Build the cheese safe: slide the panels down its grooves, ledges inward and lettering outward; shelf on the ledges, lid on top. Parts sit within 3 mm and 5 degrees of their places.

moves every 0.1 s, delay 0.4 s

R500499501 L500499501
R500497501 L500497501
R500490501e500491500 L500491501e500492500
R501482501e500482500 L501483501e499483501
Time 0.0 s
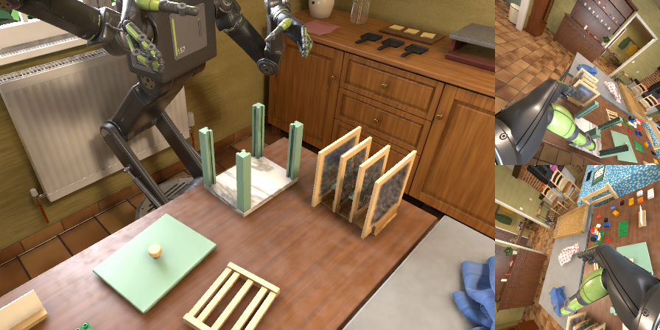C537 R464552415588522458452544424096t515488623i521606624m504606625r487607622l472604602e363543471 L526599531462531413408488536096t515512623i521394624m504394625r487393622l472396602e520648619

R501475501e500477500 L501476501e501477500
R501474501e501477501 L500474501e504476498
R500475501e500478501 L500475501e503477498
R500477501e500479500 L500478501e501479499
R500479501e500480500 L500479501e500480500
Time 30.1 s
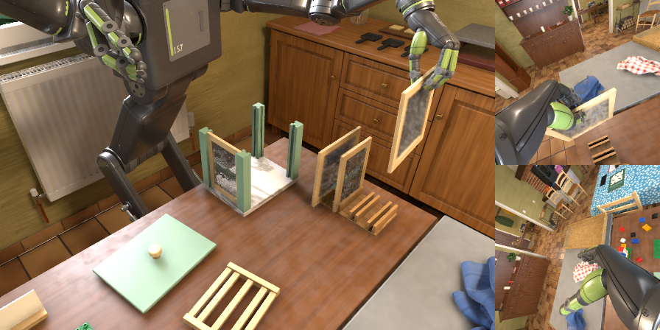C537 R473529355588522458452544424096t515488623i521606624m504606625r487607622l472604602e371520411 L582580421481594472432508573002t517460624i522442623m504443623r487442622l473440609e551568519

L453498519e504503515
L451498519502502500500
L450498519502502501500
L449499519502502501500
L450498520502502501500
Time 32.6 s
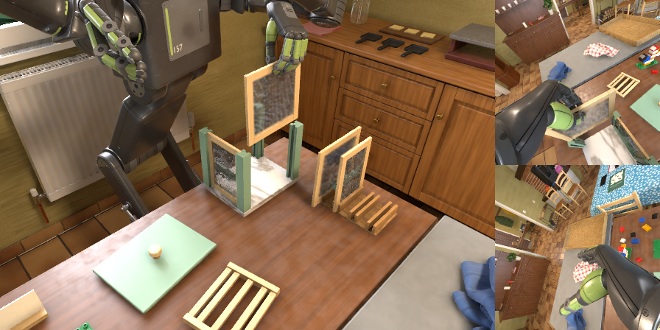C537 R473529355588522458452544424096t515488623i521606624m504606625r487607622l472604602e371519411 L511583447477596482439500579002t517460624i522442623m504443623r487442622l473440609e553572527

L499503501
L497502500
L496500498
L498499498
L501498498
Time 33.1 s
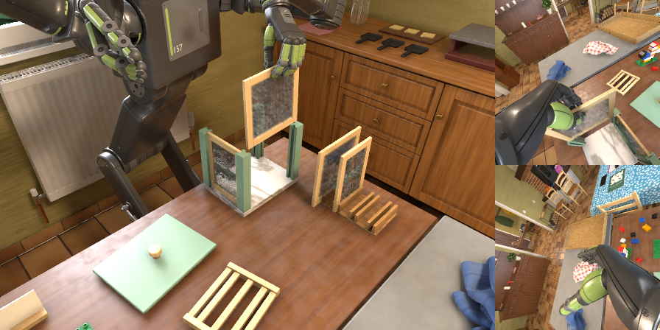C537 R473529355588522458452544424096t515488623i521606624m504606625r487607622l472604602e371519411 L510586448477596483440500580002t517460624i522442623m504443623r487442622l473440609e553574527

L502498498
L502498499
L501499499500499500500
L501499499500498500500
L503499497502498502500
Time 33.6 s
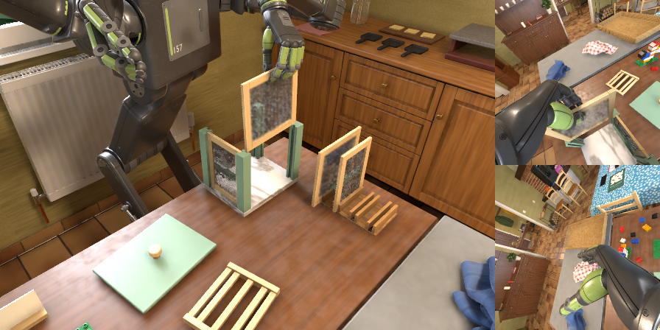C537 R473529355588522458452544424096t515488623i521606624m504606625r487607622l472604602e371519411 L510587447477596483440500580002t517460624i522442623m504443623r487442622l473440609e553575526

L505500494504499505500
L508501491506499508500
L511501490507499509500
L511501492507499507500
L508501495505499505500
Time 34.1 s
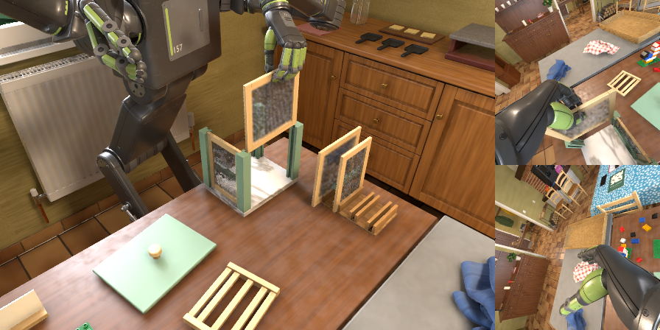C537 R473529355588522458452544424096t515488623i521606624m504606625r487607622l472604602e371519411 L511587445477596484438498578002t517460624i522442623m504443623r487442622l473440609e553574525

L503500498502500503500
hold
L500499502500500500500
hold
hold
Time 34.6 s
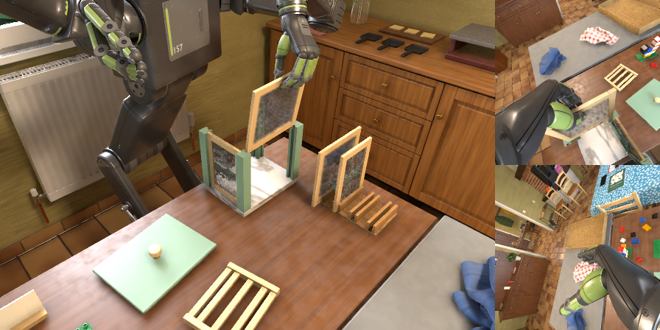C537 R473529355588522458452544424096t515488623i521606624m504606625r487607622l472604602e371519411 L515588440464593495438480576002t517460624i522442623m504443623r487442622l473440609e551574521

L501499503499500501500
L503499504498500502500
hold
L502499502499501501500
L501500501499502501500
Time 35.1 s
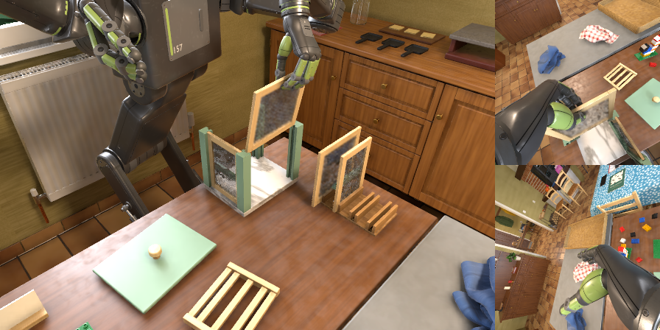C537 R473529355588522458452544424096t515488623i521606624m504606625r487607622l472604602e371519411 L516588440463593496438479576002t517460624i522442623m504443623r487442622l473440609e551574521

L501500501499502501500
L501500502
L501500503498501500500
L495500510495500496500
L489500517492498492500
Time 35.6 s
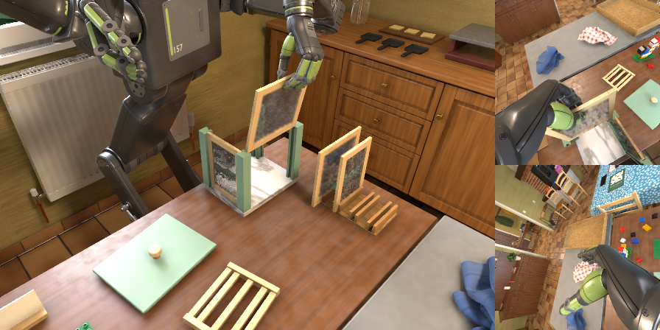C537 R473529355588522458452544424096t515488623i521606624m504606625r487607622l472604602e371519411 L517589440461592494440479577002t517460624i522442623m504443623r487442622l473440609e552576523

L490499514493499494500
hold
L500499501500500500500
hold
L499500501
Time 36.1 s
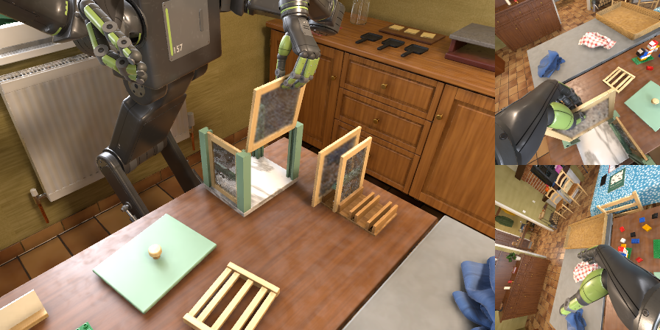C537 R473529355588522458452544424096t515488623i521606624m504606625r487607622l472604602e371519411 L515589443466593488439488579002t517460624i522442623m504444623r487442622l473440609e553578527

L497503504499500499500
L494507507497500497500
L493512508496500496500
L492516508495500496500
L495524505497500497500
